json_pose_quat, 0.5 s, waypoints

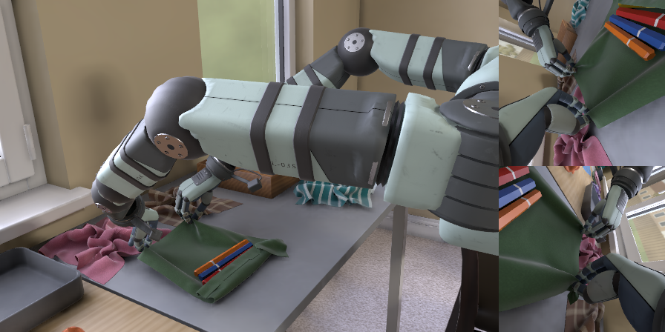R 660 -27 784, 31 -8 -95, 45 89 7, 0, tips 13 37 102, 17 48 105, 4 47 104, -11 44 102. L 666 121 781, 30 2 -95, -26 96 -6, 0, tips 12 -40 102, 18 -49 106, 3 -45 104, -11 -42 102. Base. Camera 13 657 1223, 55 -77 -33, -82 -57 -4
{"right": {"position": [0.660, -0.027, 0.784], "rotation": [0.163, 0.232, 0.959, -0.004], "gripper": 0.000, "thumb": [0.013, 0.037, 0.102], "index": [0.017, 0.048, 0.105], "middle": [0.004, 0.047, 0.104], "ring": [-0.011, 0.044, 0.102]}, "left": {"position": [0.666, 0.121, 0.781], "rotation": [0.150, -0.136, 0.979, -0.009], "gripper": 0.000, "thumb": [0.012, -0.040, 0.102], "index": [0.018, -0.049, 0.106], "middle": [0.003, -0.045, 0.104], "ring": [-0.011, -0.042, 0.102]}, "base": [0.000, 0.000, 0.000]}

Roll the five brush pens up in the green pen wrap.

{"right": {"position": [0.655, -0.028, 0.794], "rotation": [0.162, 0.220, 0.962, -0.003], "thumb": [0.015, 0.052, 0.095], "index": [0.017, 0.037, 0.100], "middle": [0.004, 0.043, 0.102]}, "left": {"position": [0.660, 0.122, 0.791], "rotation": [0.152, -0.131, 0.980, -0.009], "thumb": [0.014, -0.044, 0.101], "index": [0.017, -0.041, 0.103], "middle": [0.004, -0.044, 0.104], "ring": [-0.011, -0.043, 0.102]}}
